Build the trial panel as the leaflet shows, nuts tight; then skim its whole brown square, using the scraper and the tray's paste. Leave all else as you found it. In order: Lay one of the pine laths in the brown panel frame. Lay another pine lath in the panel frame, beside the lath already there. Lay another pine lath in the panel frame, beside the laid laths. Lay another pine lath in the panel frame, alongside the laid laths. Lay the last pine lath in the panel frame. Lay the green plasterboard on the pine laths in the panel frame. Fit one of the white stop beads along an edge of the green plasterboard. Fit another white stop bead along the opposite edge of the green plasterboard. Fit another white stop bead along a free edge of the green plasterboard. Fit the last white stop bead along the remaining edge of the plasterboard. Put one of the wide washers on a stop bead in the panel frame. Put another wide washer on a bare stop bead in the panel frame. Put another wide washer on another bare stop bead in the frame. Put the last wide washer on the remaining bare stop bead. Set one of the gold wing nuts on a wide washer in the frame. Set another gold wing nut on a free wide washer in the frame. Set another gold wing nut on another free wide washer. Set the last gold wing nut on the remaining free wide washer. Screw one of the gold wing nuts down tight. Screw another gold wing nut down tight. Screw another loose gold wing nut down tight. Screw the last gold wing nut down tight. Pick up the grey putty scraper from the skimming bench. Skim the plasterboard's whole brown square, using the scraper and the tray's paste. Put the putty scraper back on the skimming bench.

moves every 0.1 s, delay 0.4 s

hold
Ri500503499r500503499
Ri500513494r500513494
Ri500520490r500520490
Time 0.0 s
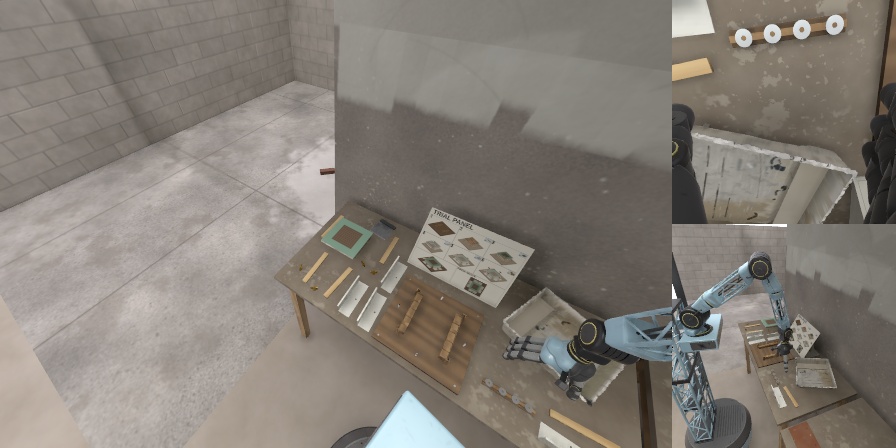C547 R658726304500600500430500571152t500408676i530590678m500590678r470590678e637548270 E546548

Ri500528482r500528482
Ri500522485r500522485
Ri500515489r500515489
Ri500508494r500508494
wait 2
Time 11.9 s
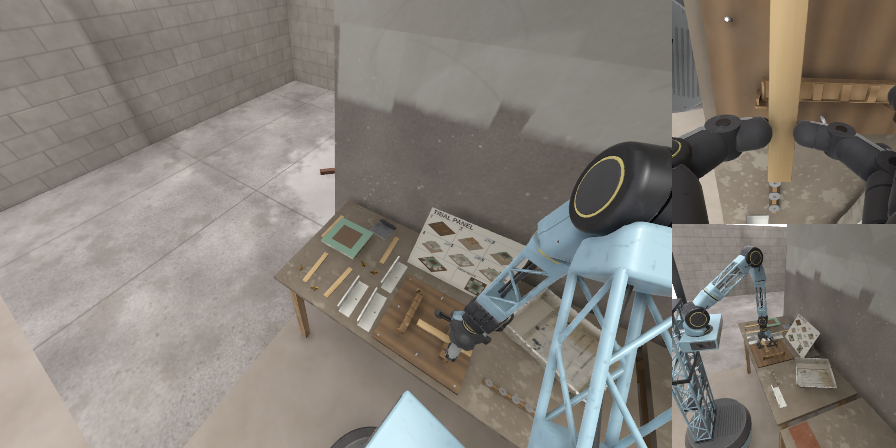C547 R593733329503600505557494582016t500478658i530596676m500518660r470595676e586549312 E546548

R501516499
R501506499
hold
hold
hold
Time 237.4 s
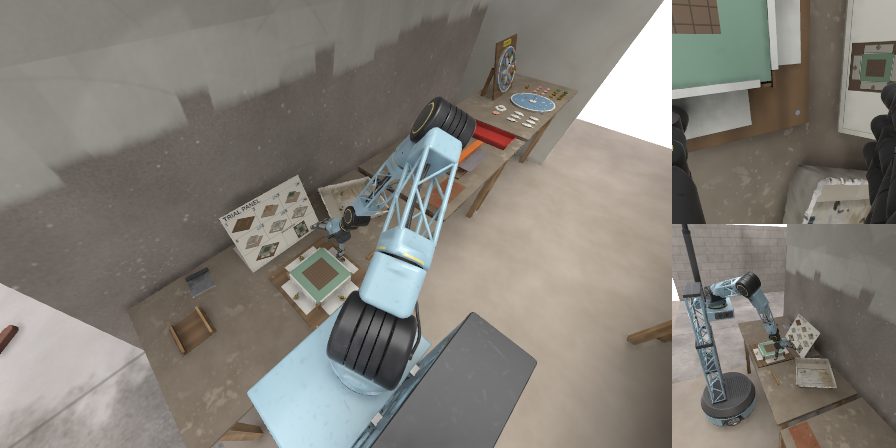C550 R487743437457587523445454570152t500405675i530591678m500590678r470591678e561579396 E457550

R515500490t500497499
R511500486t500496498
R505501483t500494497
R500500482t500493496
R493500483t500492496
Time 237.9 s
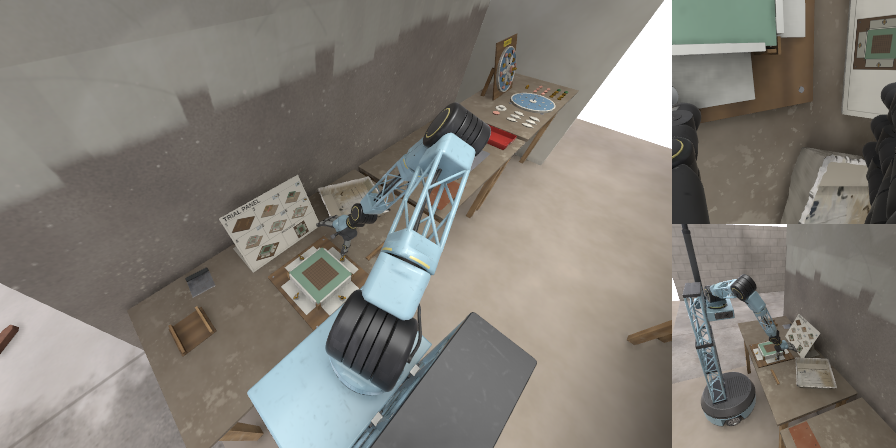C550 R495743438457587524446454570152t500413679i530591678m500591678r470591678e570580392 E457550

R488501486t500493497
R483501491t500495498
R481500497t500497499
R481500504
R483500508t500502501
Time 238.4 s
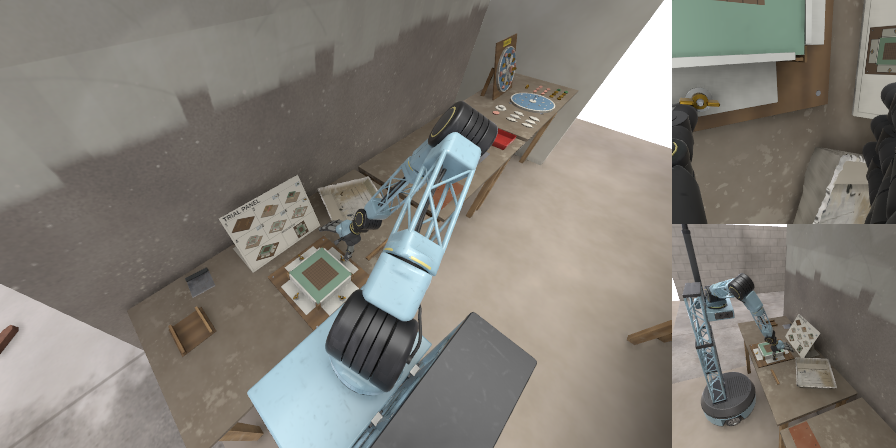C550 R495743430457587524445453569152t500408676i530591678m500591678r470591678e568578392 E457550

R489500507t500504502
Rt500506503
Rt500507503
Rt500507503
Rt500507503
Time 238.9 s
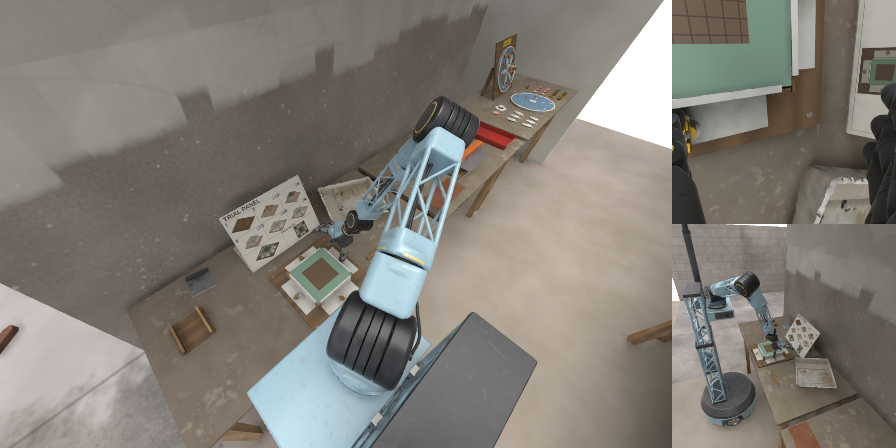C550 R487744431457587523445454570152t500401673i530591678m500591678r470591678e559577396 E457550

Rt500506503
R499500504t500506503
R497500511
R499500516
R504500517
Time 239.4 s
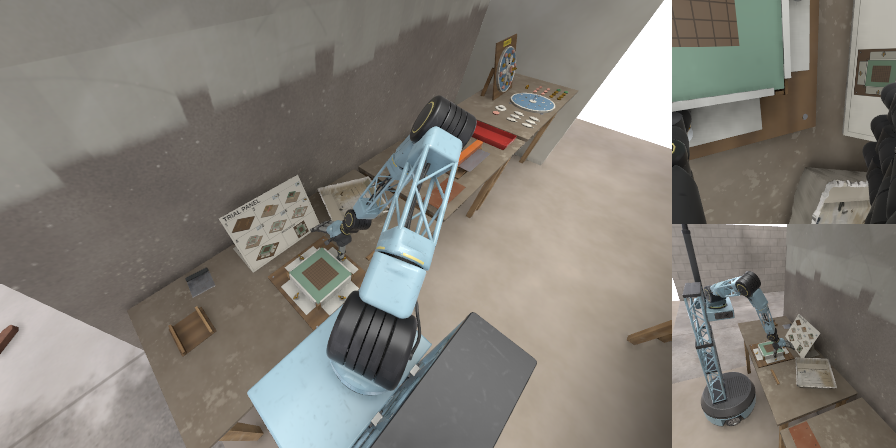C550 R486744431457587524445454570152t500406675i530591678m500590678r470591678e559577396 E457550

R511500514
R515500510t500501500
R517501505t500499499
R517501499t500497498
R516501493t500494498
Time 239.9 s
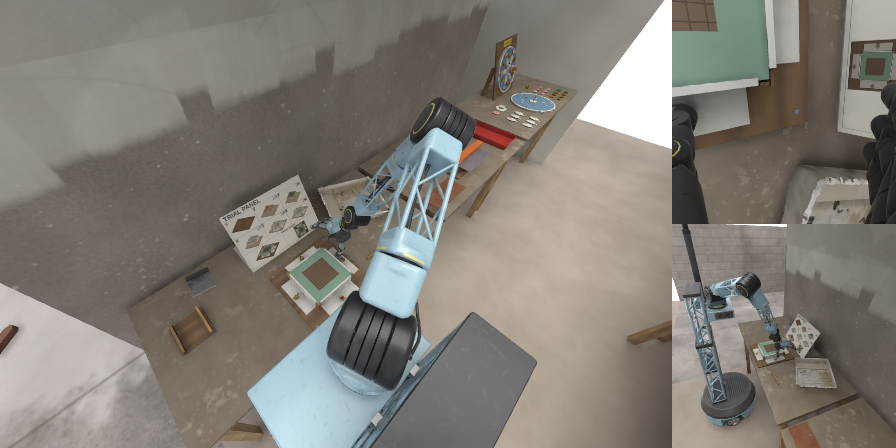C550 R487744437457587523446454570152t500411678i530591678m500591678r470591678e562579396 E457550

R514500488t500493497
R510500485t500492497
R504500483t500491496
R498500485t500490496
R493501487t500489495
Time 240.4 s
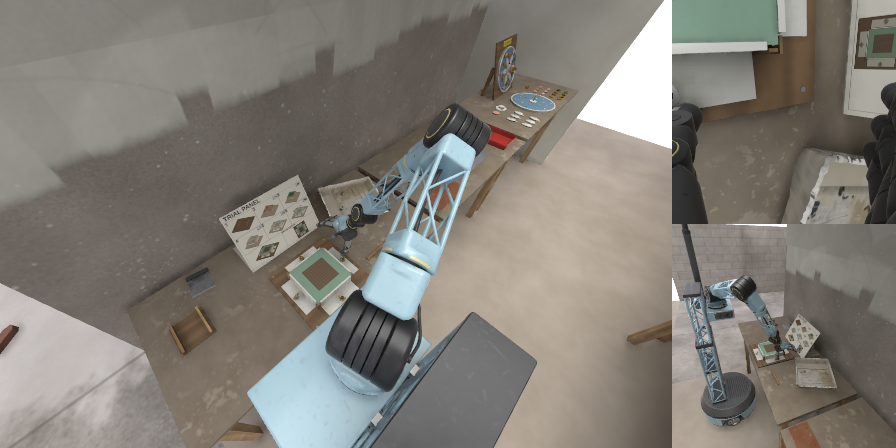C550 R494744438457587524446454570152t500414678i530591678m500591678r470591678e569581393 E457550

R492501489t500488495
Rt500487494
Rt500487494
Rt500487494
hold
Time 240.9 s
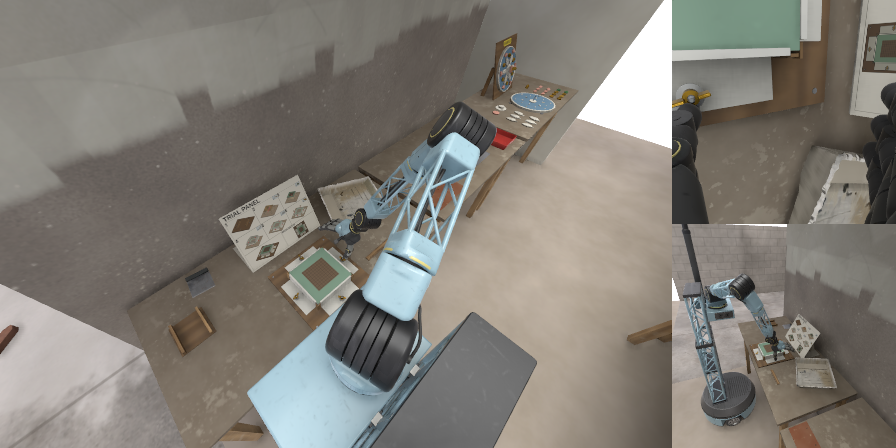C550 R495744433457587525444452568152t500413678i530591678m500590678r470591678e568579392 E457550

R500501493t500486493
R504501496
R506500498
R506497501
R504491503t500502501
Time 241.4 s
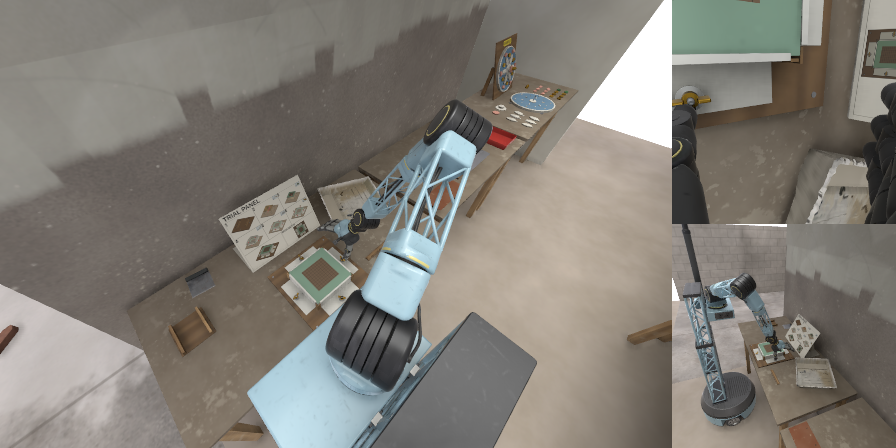C550 R495744433457587525443452567152t500409677i530591678m500591678r470591678e567578392 E457550

R502484502t500508504
R498475498t500509504
R494465495t500507503
R483466485501500499500
R470475474503500497500e454462503
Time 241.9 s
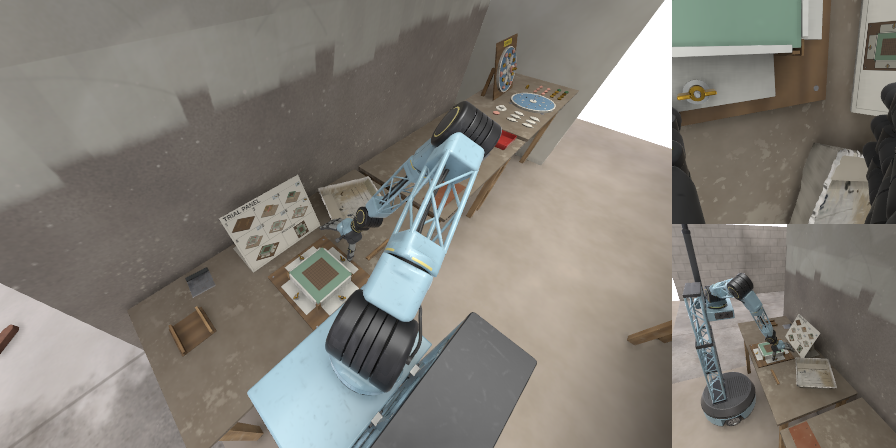C550 R497741433457587524445454569152t500399672i530591678m500590678r470591678e571578390 E457550

R458486466504500495500e442470511
R456493463505500494500e441480513
R458498462505500494500e444490515
R455500460506500493500e448500516
R451501458506500492500e452510518
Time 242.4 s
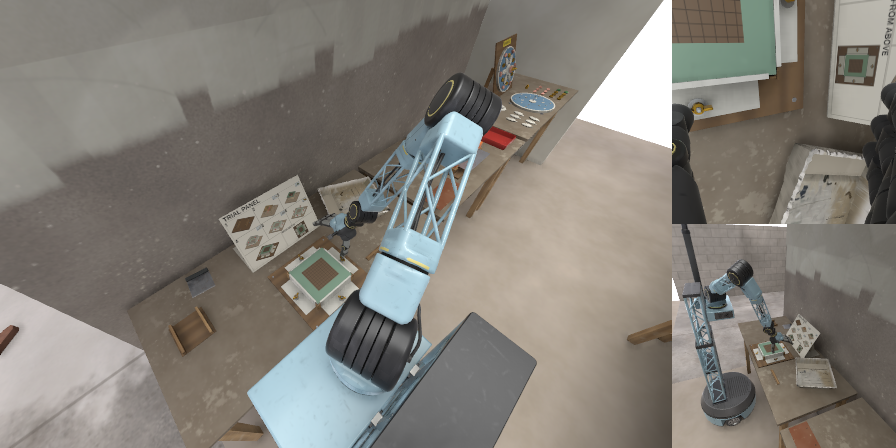C550 R488727426459587526444453568152t500407675i530591678m500590678r470591678e562562387 E457550

R449501455507500492500e460521522
R450500455507500493500e466534525
R454502458506500494500e464539524
R457504461505500495500e451534520
R462509467504500496500e443531515
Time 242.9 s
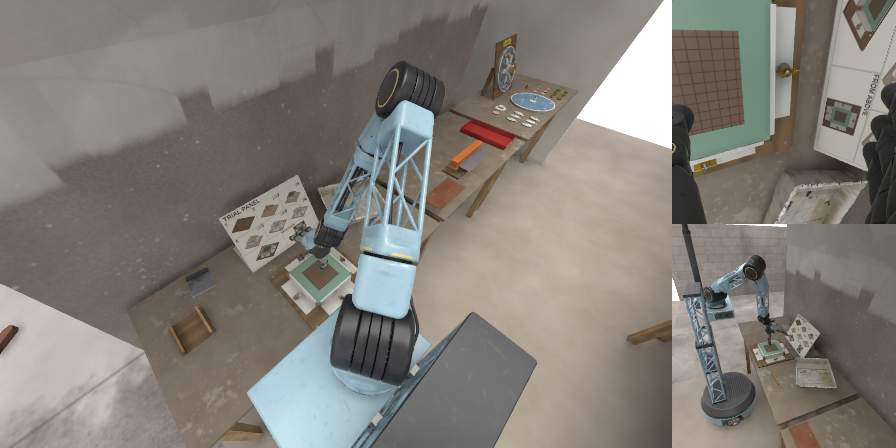C550 R463726403471588537438453563152t500407675i530591678m500590678r470591678e531561397 E457550

R469518474503500497500e449534513
R481521484e466532510
R493515493e484522505
R499507499e496510502
Re501502501
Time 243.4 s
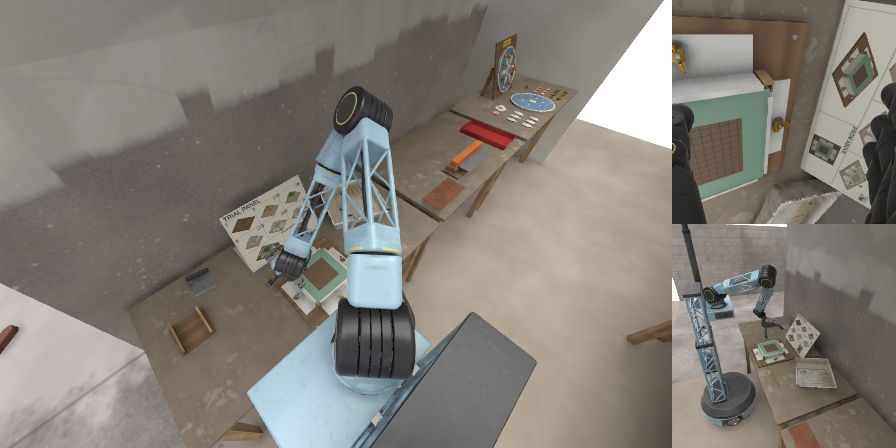C550 R442730385479587544434454559152t500407675i530591678m500590678r470591678e507580407 E457550

hold
hold
hold
R504508493
R507516488501500499500
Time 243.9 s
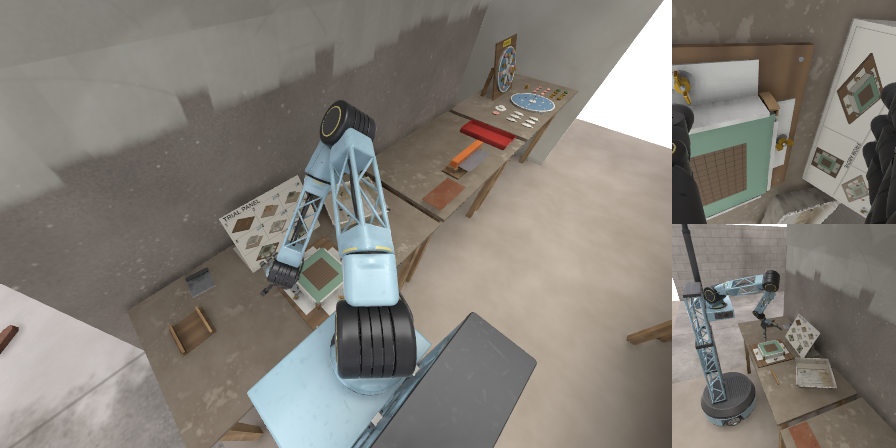C550 R440734383479587545434454559152t500407675i530591678m500590678r470591678e503585409 E457550

R506520490e496527508
R501519496e499524507
R495513496
R489505493
R483501494
R482500499
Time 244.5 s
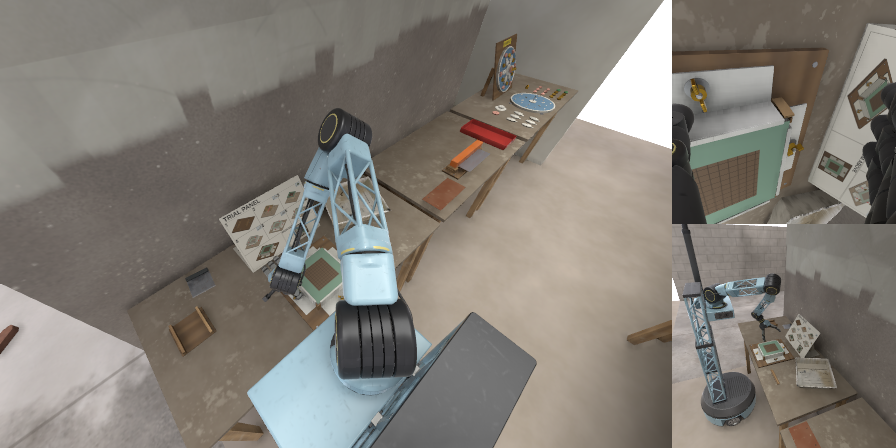C550 R442739380479587545433454558152t500407675i530591678m500590678r470591678e501593410 E457550

R484500507
R486500511e497497499
R491500515t500502502
R497500517t500503502
R503499517t500504502
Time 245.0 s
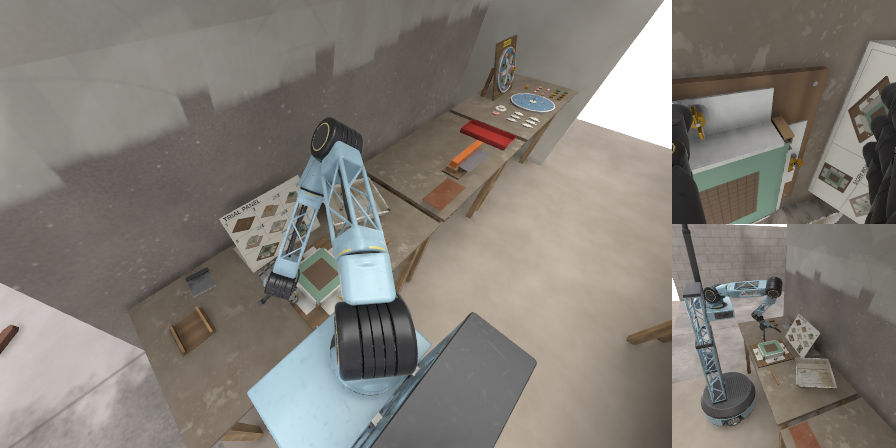C550 R435743378480587545433454559152t500406675i530591678m500590678r470591678e494597411 E457550

R508500516t500505502
R514500513t500504502e519494502
R518500507500499500500e521497502
R520500500
R518500494t500499499
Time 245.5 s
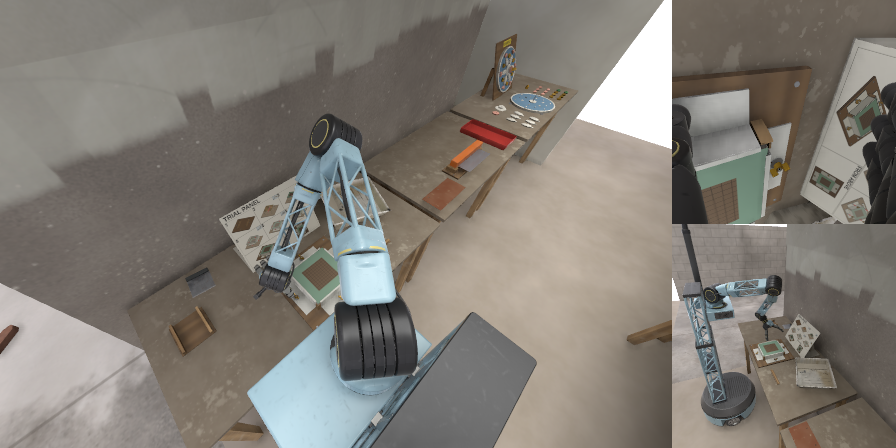C550 R432743385480587545434454559152t500406675i530591678m500590678r470591678e496594410 E457550

R515500489t500497498
R511501485t500496498
R505501483t500493497
R498501482t500493497e493511502
R491500484t500493497
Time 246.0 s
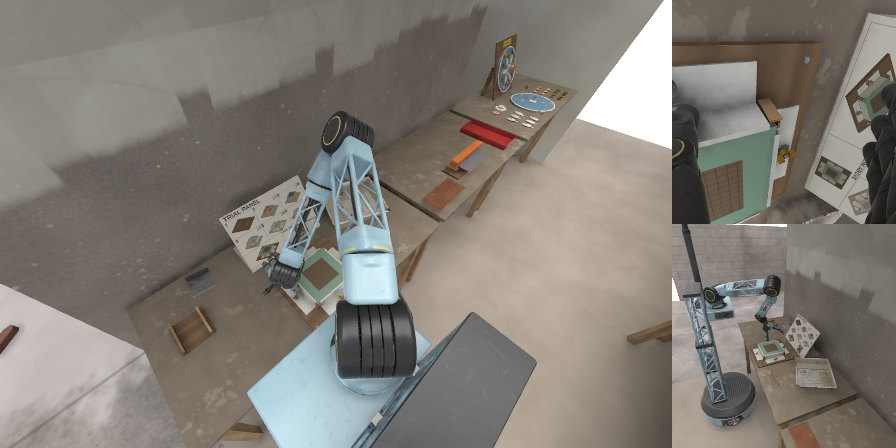C550 R440743387479587545434454559152t500412678i530591678m500590678r470591678e504593411 E457550

R487500487
R483500492t500496498
R481500498
R482500505t500501500e489500498
R484500510t500503501e496498499
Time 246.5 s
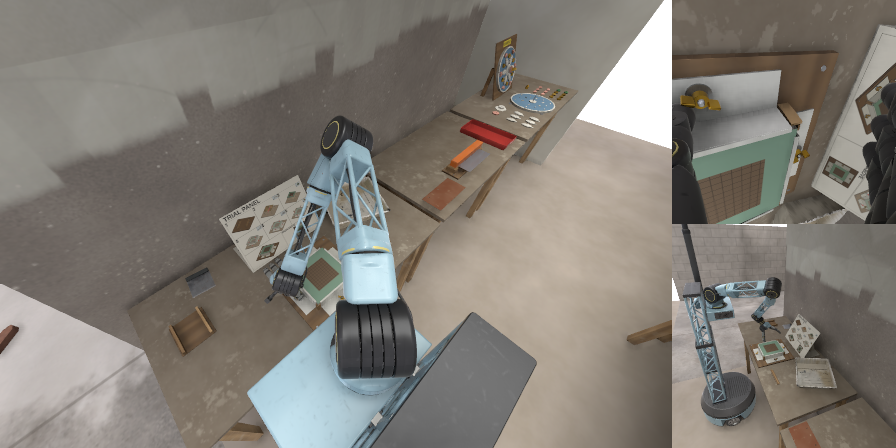C550 R442743380479587545433454558152t500407676i530591678m500590678r470591678e502597411 E457550

R489500514t500505502
R495499517t500506503
R502499517t500506503
R507500517t500507504
R513500514t500506503e517496501
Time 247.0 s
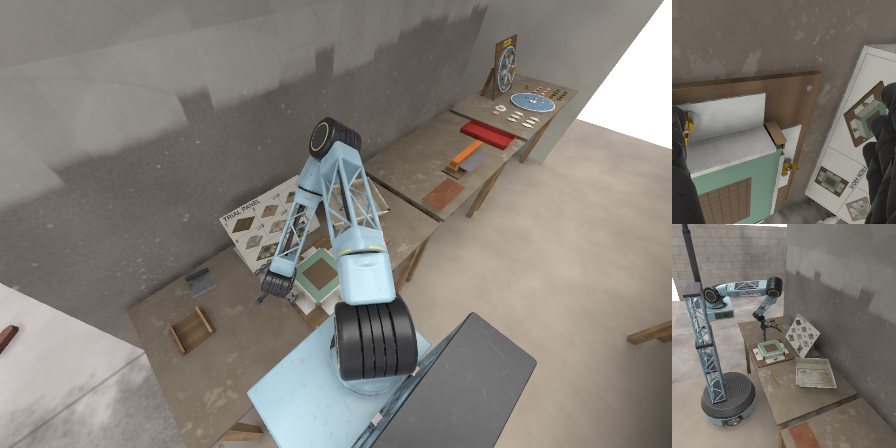C550 R433743380480587545433454559152t500402673i530591678m500590678r470591678e495597411 E457550

R517500509e520497502
R520500501t500502501
R519500496
R515501490t500498499
R512501486t500496498
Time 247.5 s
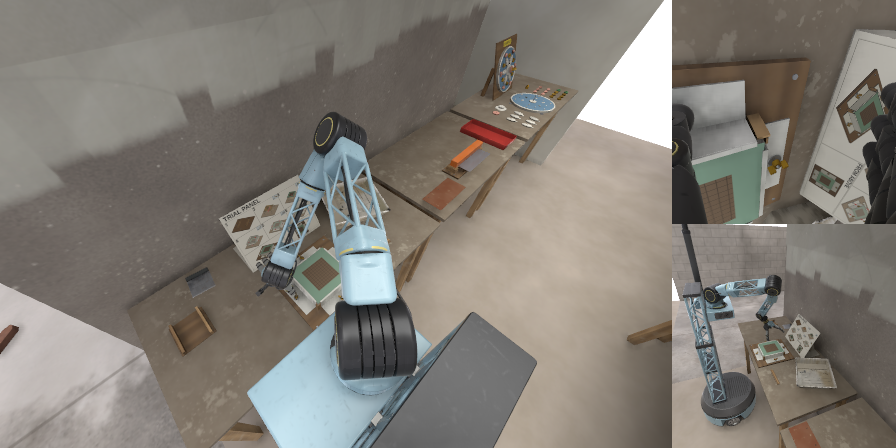C550 R435743388480587545434454559152t500409677i530591678m500590678r470591678e502594411 E457550

R506501483t500495498e499509502
R500500482t500493497
R494500483t500493497
R488500486t500494497
R483501491t500495498
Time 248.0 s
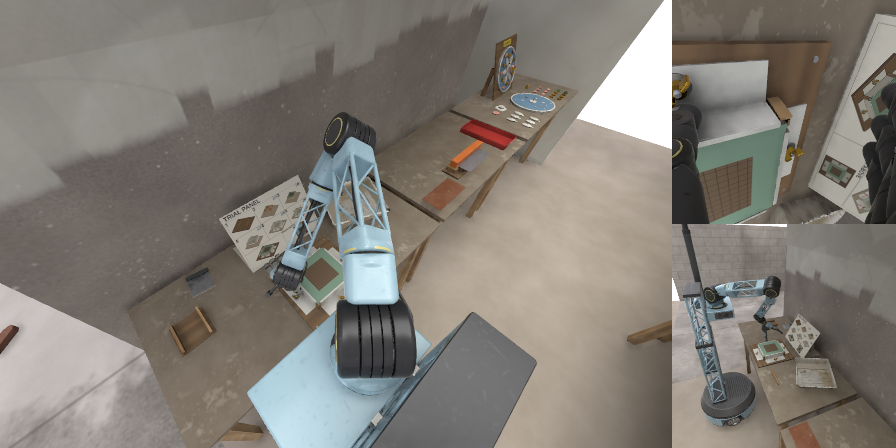C550 R442743385479587545433454558152t500413678i530591678m500590678r470591678e505595411 E457550

R481501496e486505500
R482500503
R484499509t500503501
R488499514t500505502
R493500516t500506503
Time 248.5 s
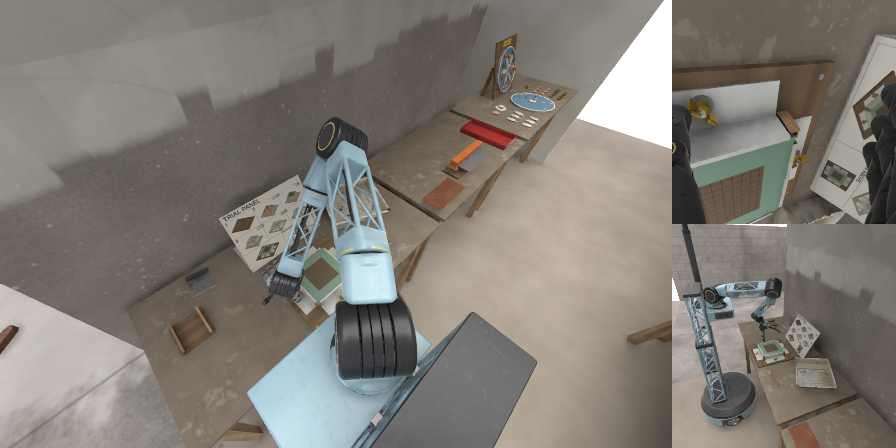C550 R439743378479587545433454558152t500405675i530591678m500590678r470591678e498598411 E457550

R500500517t500507503e512495501
R506500517t500507503
R512500514t500506503
R516500510t500505502
R519500503
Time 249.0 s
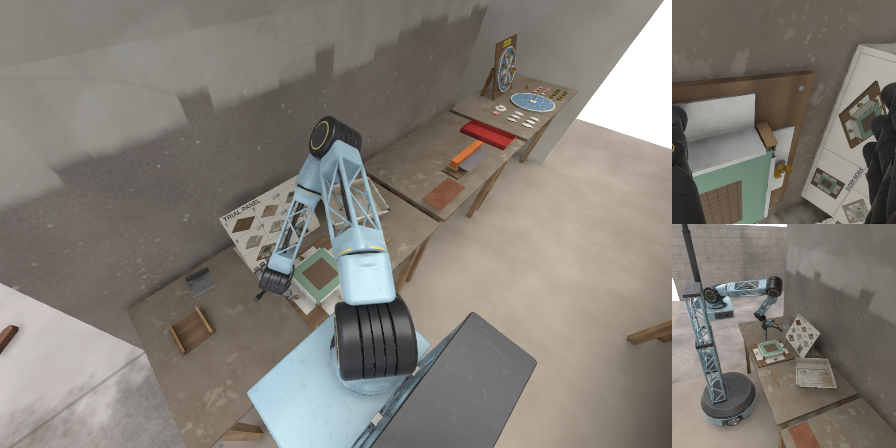C550 R432743383480587545433454559152t500403674i530591678m500590678r470591678e497596411 E457550

R520500498t500500499
R517501492t500497499e512505502
R512501487t500495498
R507501483t500493498
R502500482t500493497
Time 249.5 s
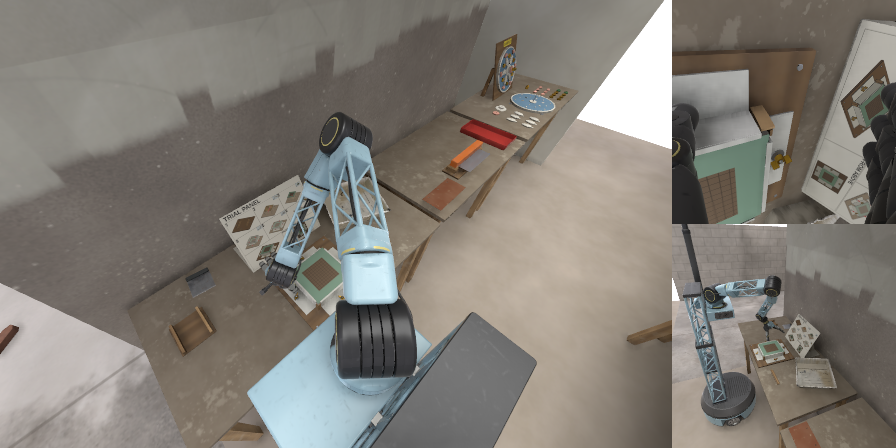C550 R438743388479587545434454559152t500412678i530591678m500590678r470591678e503594411 E457550

R496500482t500493497
R490501484t500494497e486510501
R484501489e485510500
R482500495e485505499
R481500502
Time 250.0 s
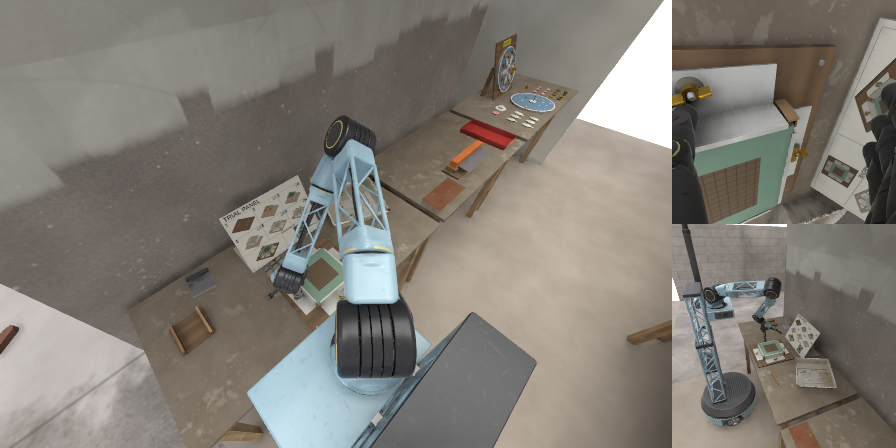C550 R443744382479587545433454558152t500410677i530591678m500590678r470591678e504597412 E457550

R483500507t500503501
R487500512t500504502
R492499516t500505503
R498499517t500506503e509494500
R504500517t500507504e515496501
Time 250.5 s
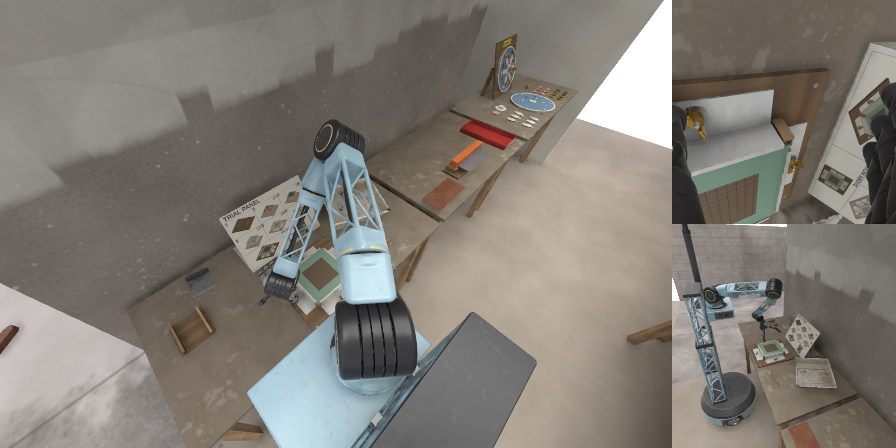C550 R435744378480587545433454558152t500402673i530591678m500590678r470591678e496599411 E457550

R511501516t500508504
R516500512
R518500505
R518500499t500501500
R513501498t500498499
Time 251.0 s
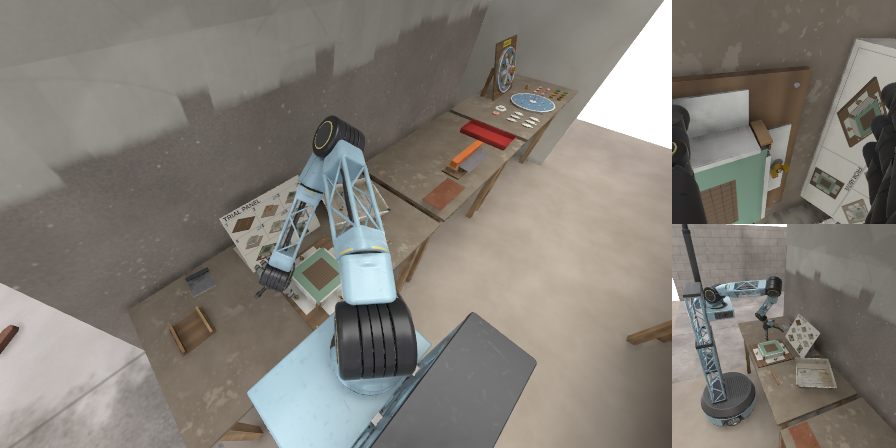C550 R433744385480587545434454559152t500405675i530591678m500590678r470591678e498596411 E457550

R505500499t500496498
Rt500495497
Rt500494497
R502500498t500494497
R506500494t500493497
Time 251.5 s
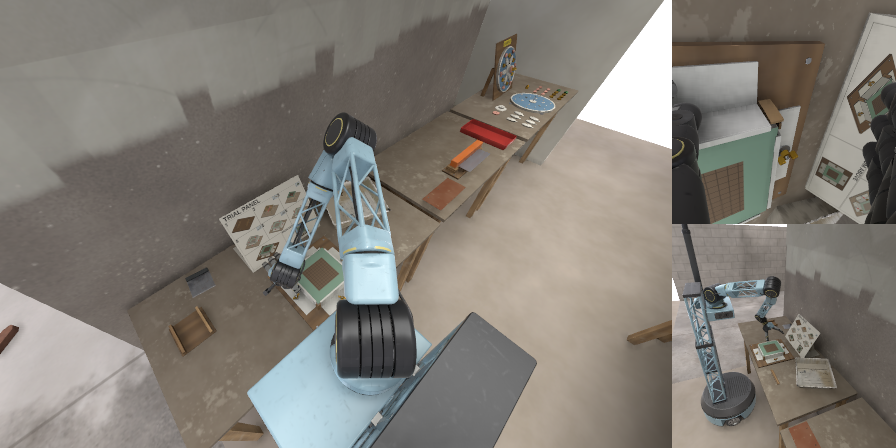C550 R440744388479587545434454559152t500413678i530591678m500590678r470591678e505595411 E457550

R509500489t500493497e506506502
R508500485
R504501483t500494497
R496501482t500495498
R490501484
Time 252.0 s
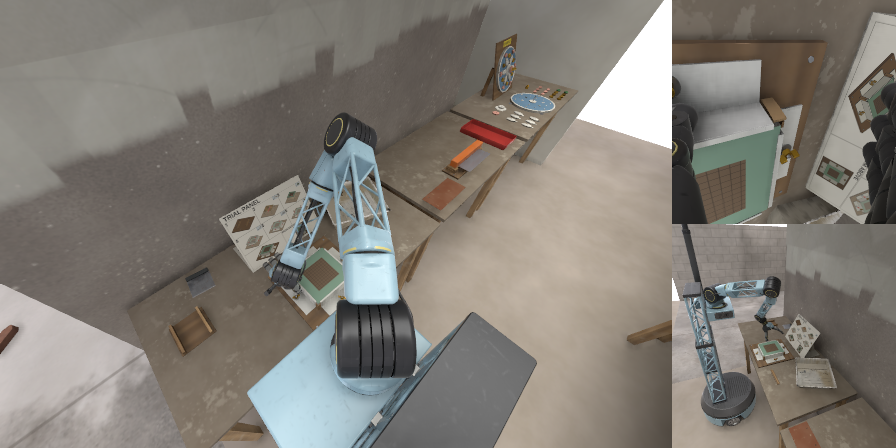C550 R441744387479587545433454558152t500410677i530591678m500590678r470591678e505595411 E457550

R486500489e485508500
R484500495t500502501
R483500502t500504502
R482500508t500506503
R486500513t500507503
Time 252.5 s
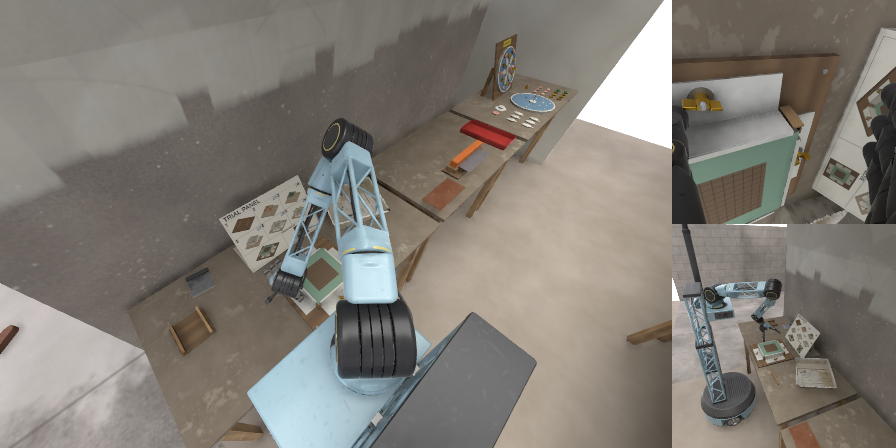C550 R441744378479587545433454558152t500401673i530591678m500590678r470591678e501600412 E457550

R491500514e503496500
R497499513t500502501
R501500511
hold
hold
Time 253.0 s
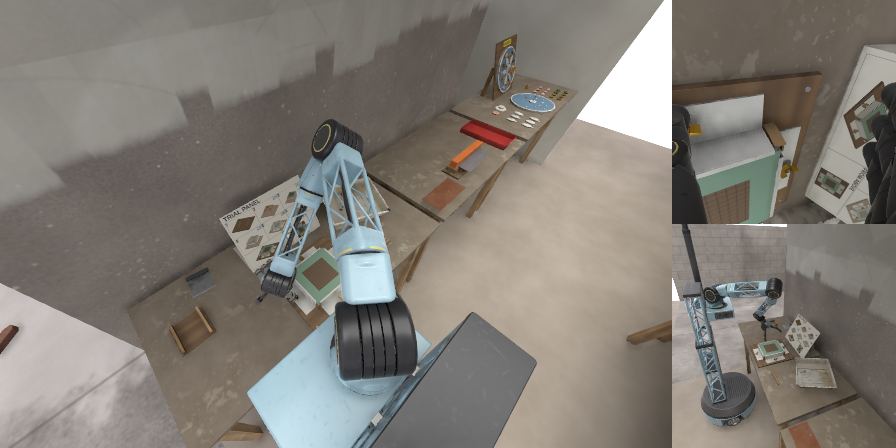C550 R433744381480587545433454559152t500406675i530591678m500590678r470591678e497599411 E457550

R500500500
hold
R500500501
R501499503
R502499505
R504499506
R506500506t500501500
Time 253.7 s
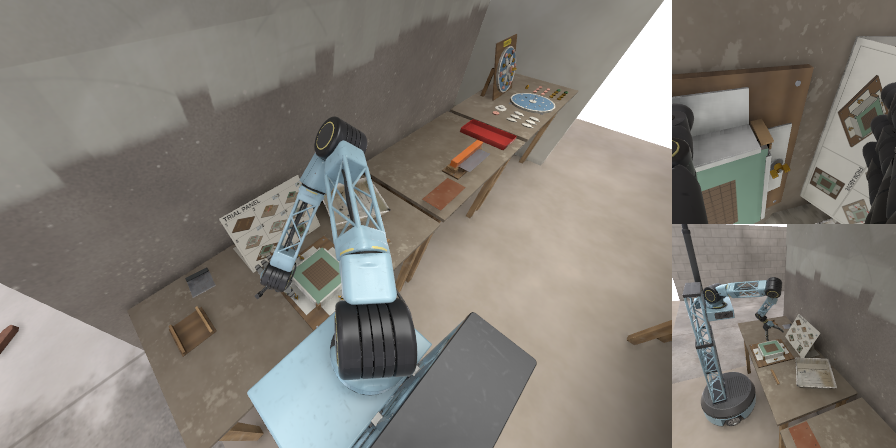C550 R433744385479587545433454559152t500407676i530591678m500590678r470591678e499598411 E457550

R511500506
R515501504
R518500499e515501501
R518500493t500497499e515503502
R515500488
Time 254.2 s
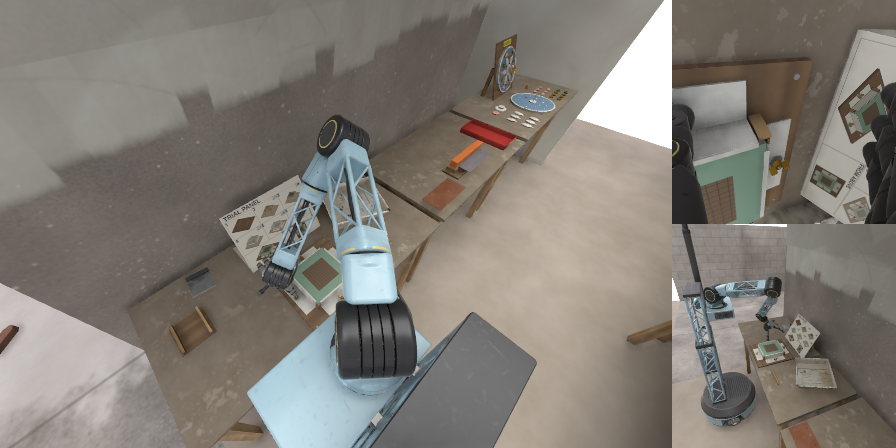C550 R435744388479587545434454559152t500409676i530591678m500590678r470591678e502596411 E457550

R512501485t500494497
R505501484t500491496
R501501485t500487494
R500501488t500484493
Rt500481492
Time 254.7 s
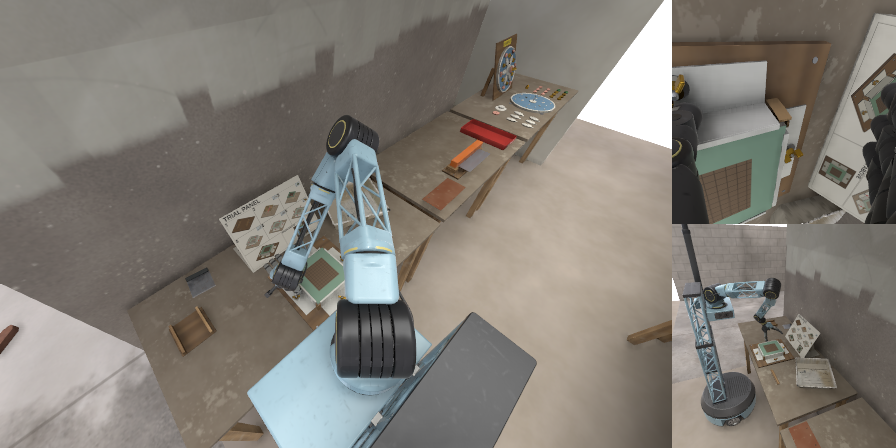C550 R442744385479587545434453558152t500415679i530591678m500590678r470591678e507597412 E457550

Rt500478491
Rt500476489
Rt500475488
R501502492t500474487
R502502497t500473486
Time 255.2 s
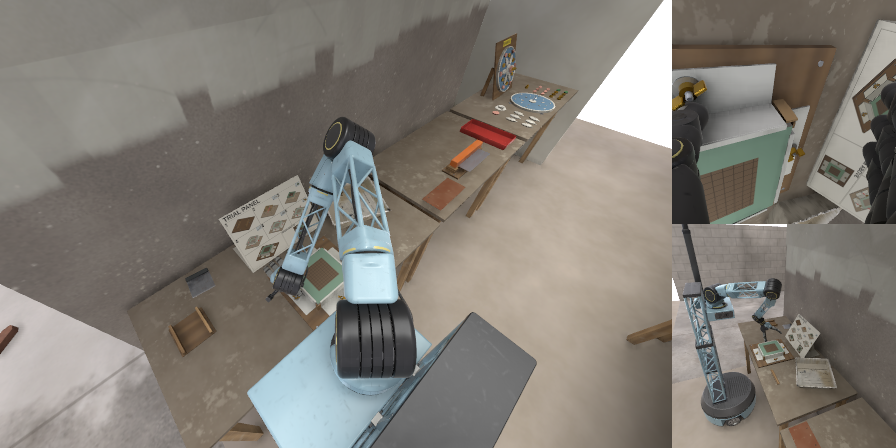C550 R442744383479586547432453556149t500418680i530591678m500590678r470591678e504598411 E457550

R503501502t500473485
R503499503t500476486
R503495503e511494499
R502488504t500503502e511487498
R501481502t500515509
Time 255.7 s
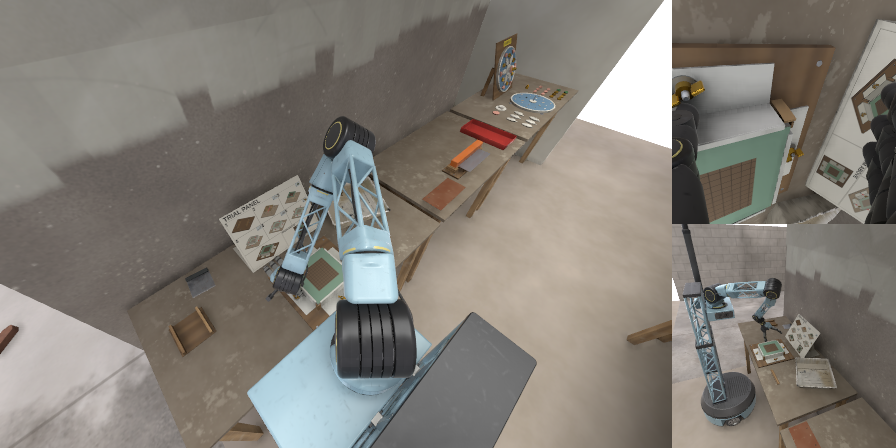C550 R442744384479586546432453556152t500408676i530591678m500590678r470591678e505598411 E457550

R499473502500499501500t500519511
R498469505499496501500t500517509e510459488
R497473511497486502500t500509504e524455485
R495480515495475503500t500503501e535457483
R495487517494470503500t500499500e543466484
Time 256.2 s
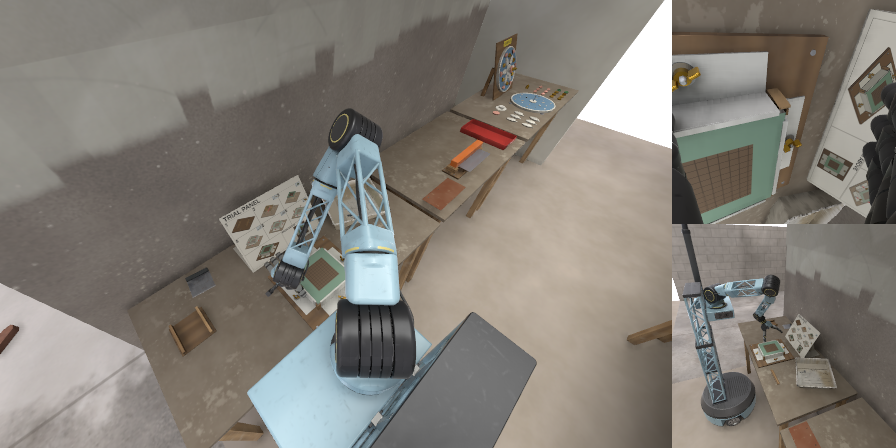C550 R443736385479587545433453558152t500400672i530591678m500590678r470591678e509588410 E457550

R495492518494469503500e538475486
R495496517493469503500e525480488
R495498517493469502500e511482490
R495499516492470501500
R494499517492470501500
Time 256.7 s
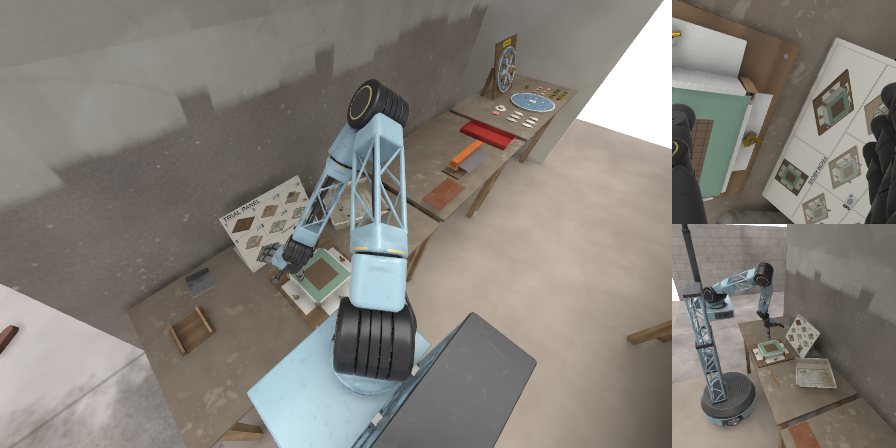C550 R440727391463588529418454535152t500408676i530591678m500590678r470591678e520571403 E457550

R493500517492469500500
R493502518492468499500
R492503520492466498500
R491504521493465497500
R491511520494469496500
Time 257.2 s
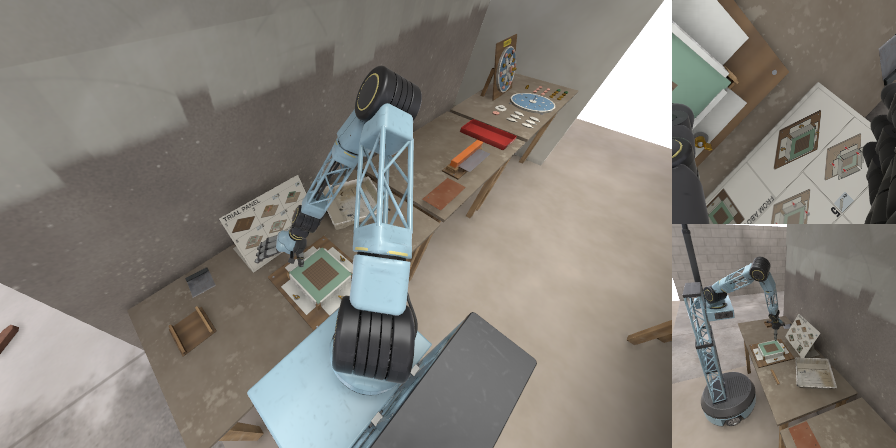C550 R437726399455589491412454489152t500407676i530591678m500590678r470591678e522563399 E457550

R491519517495476496500
R494520510497485497500
R497514504
R500507500
hold
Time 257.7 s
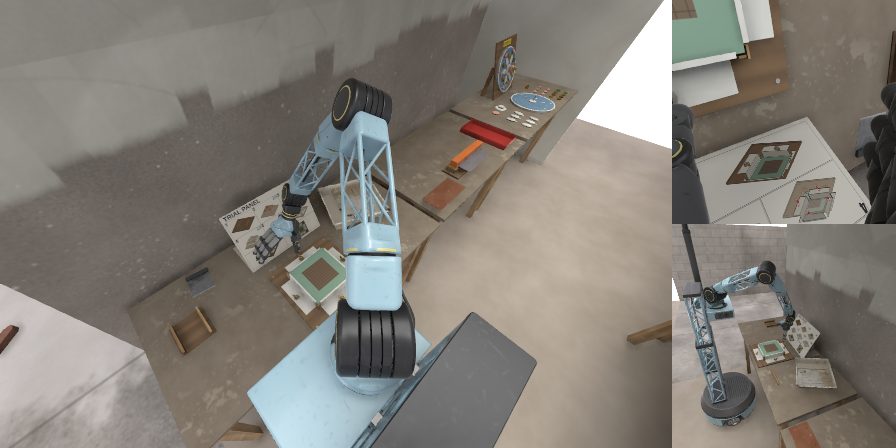C550 R433730409473587459428454449152t500407676i530591678m500590678r470591678e507573405 E457550

R500500500500500500500
hold
R500500499
R503506491e498501500
R507515480e501505502
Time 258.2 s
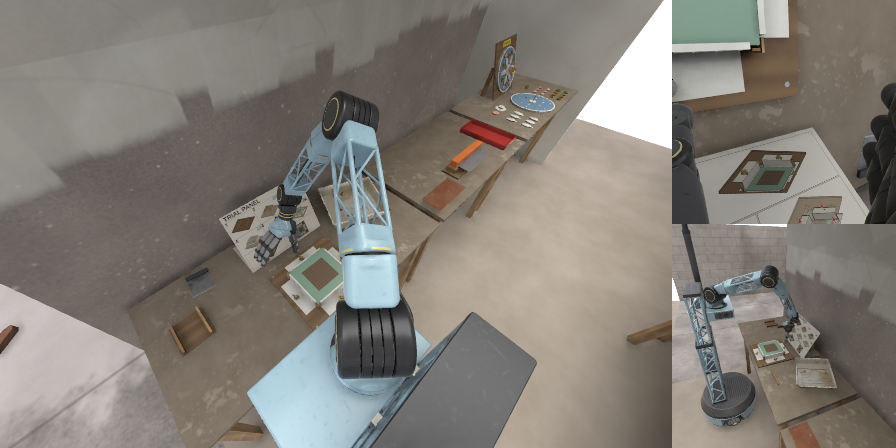C550 R433734410477587457430454445152t500407676i530591678m500590678r470591678e504578406 E457550

R507520480e501510504
R504520490e499514505
R498515503e496513504
R493507511e495510503
R495501516e496507502
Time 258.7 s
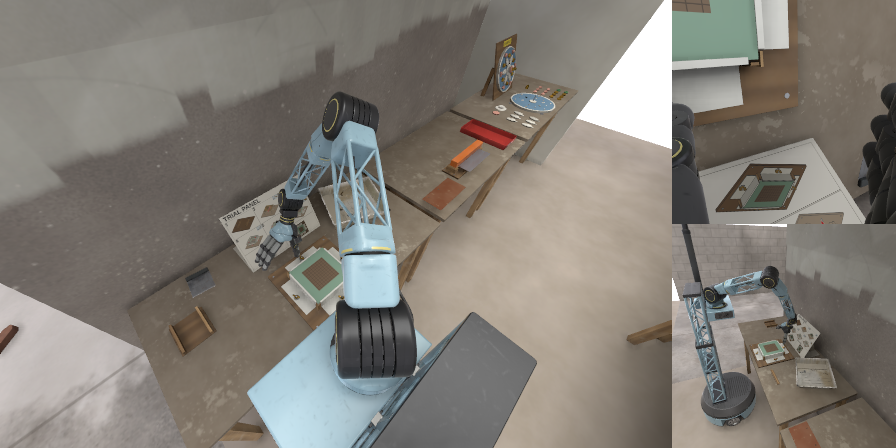C550 R435739404477587457430454445152t500407676i530591678m500590678r470591678e504580407 E457550

R499500517e499506502
R505500517e504503501
R510500516t500499499e507502501
R515500511t500497498e510501501
R518500506500500500500e511498500
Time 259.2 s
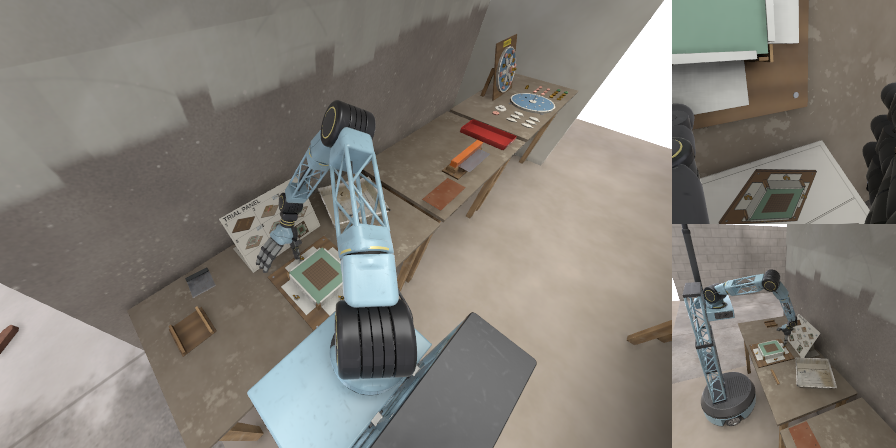C550 R433743409477587456430454446152t500408677i530591678m500590678r470591678e503585409 E457550

R517500499t500494497
R516500493
R513500487
R509500483t500497498
R501500482t500499499
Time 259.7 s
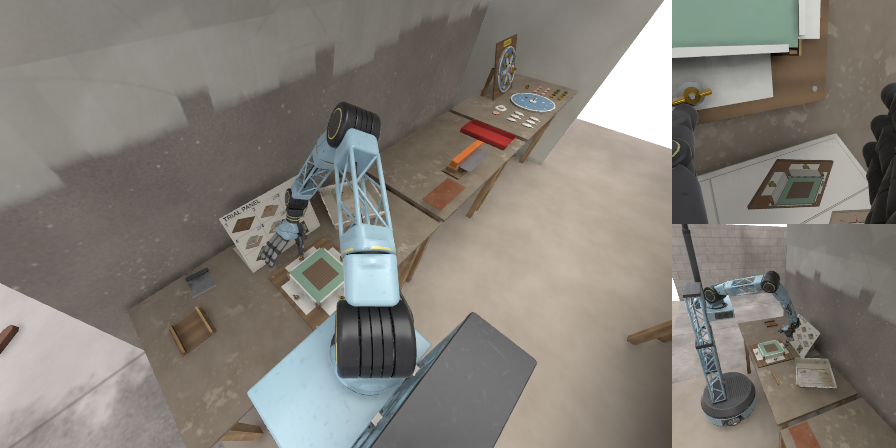C550 R439743413476587456430453446152t500410677i530591678m500590678r470591678e507586409 E457550

R495500482t500501500
R490500484t500503502
R486500488t500504502
R483500494t500505503
R482500500t500507503
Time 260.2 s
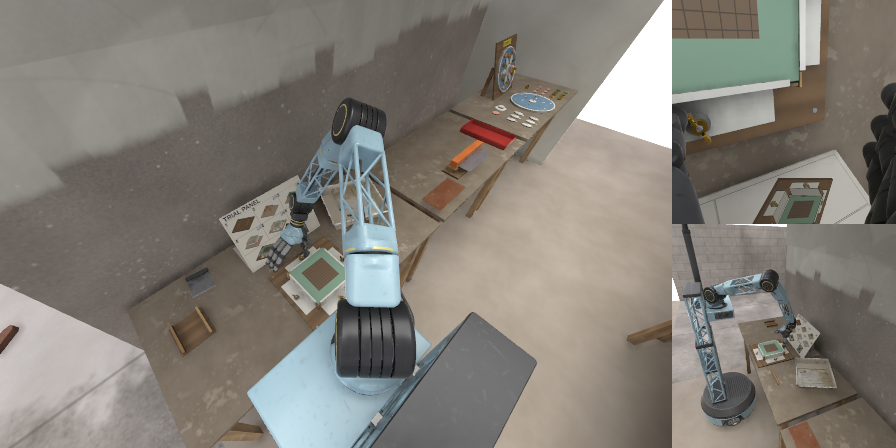C550 R443743406476587457430454445152t500402673i530591678m500590678r470591678e509582408 E457550

R484500506t500507504
R487500511t500506503
R492500516t500505502
R497500518
R504500519t500500501
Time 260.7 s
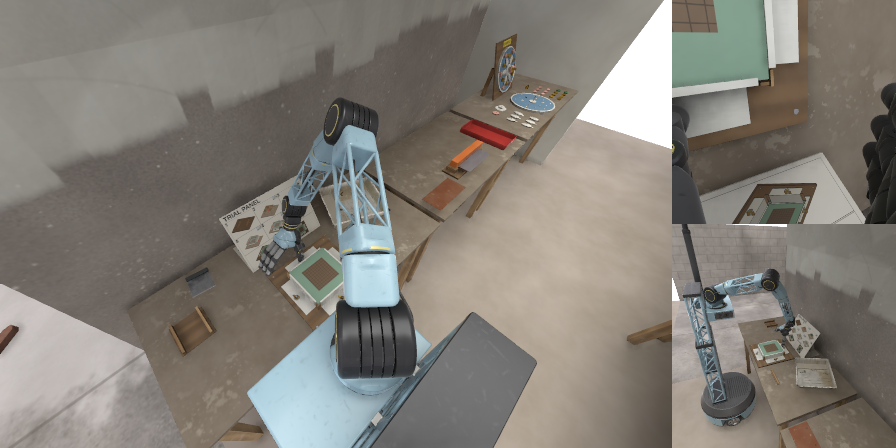C550 R435743403477587456429454446152t500406675i530591678m500590678r470591678e503583408 E457550

R509500517t500497499
R514501512t500495498
R517500507t500494497
R518500500t500492496
R517500494t500492496
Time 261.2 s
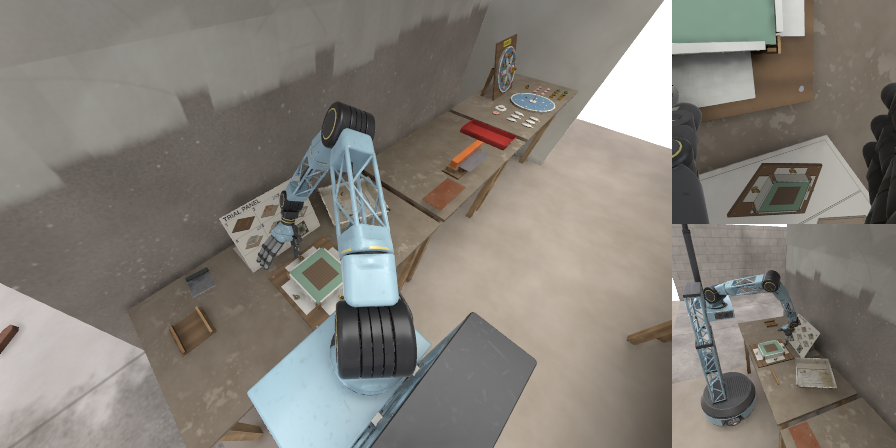C550 R434743411476587456430454446152t500413679i530591678m500590678r470591678e503585409 E457550

R514500488t500493497
R510500484t500495498
R503500482
R498500481t500501500
R491500483t500503501
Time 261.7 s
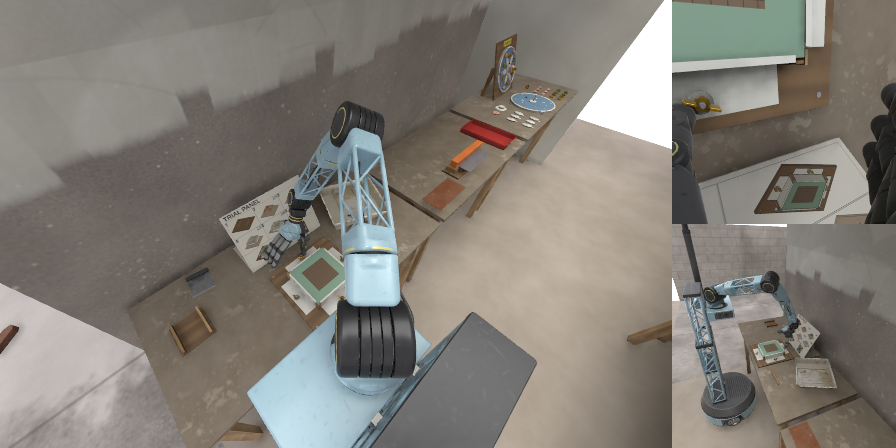C550 R442743411476587457430454445152t500406675i530591678m500590678r470591678e510585409 E457550

R487500487t500505502
R483500492t500506503
R482500498t500507503
R483500505t500507503
R486500511t500507503
